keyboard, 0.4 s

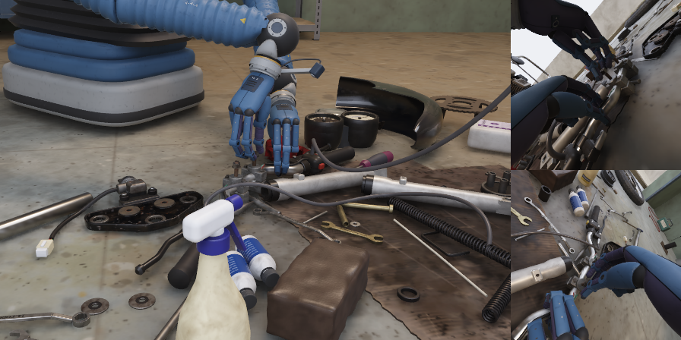R 9 350 1003, 3 99 11, -58 10 -81, 23, tips 13 22 145, 24 60 142, 6 60 142, -9 35 60. L 64 409 1054, 4 90 -44, -9 44 89, 19, tips 15 -27 145, 23 -62 143, 8 -59 142, -9 -36 58. Camera 442, 1 37 93, 100 -3 0

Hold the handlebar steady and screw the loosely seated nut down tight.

R> w1 i1 q51 l1 z2 thumb 0 2 0 middle 0 -1 0 ring 0 -3 7 L> x15
